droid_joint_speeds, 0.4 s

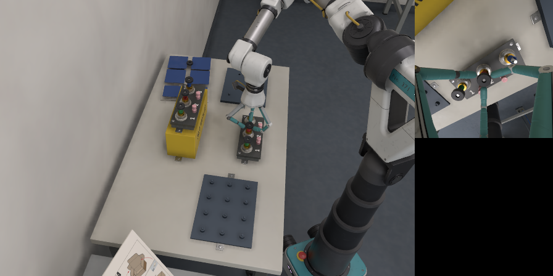R joints 51 97 -82 128 -107 63 39, 246 -383 56, 0 0 -100, -100 6 0, 35, tips 0 -24 167, 20 12 167, -21 12 168. Torso joints 475. Base. Camera 743 461 1063, -25 -63 -74, -94 35 2

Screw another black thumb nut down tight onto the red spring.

[-0.13, 0.01, 0.12, 0.00, 0.01, -0.02, -1.94, 0.80, 0.000, 0.000, 0.000, 0.000, 0.000, 0.000, 0.000, 0.000, 0.000, 0.000, 0.000, 0.000, 0.000]
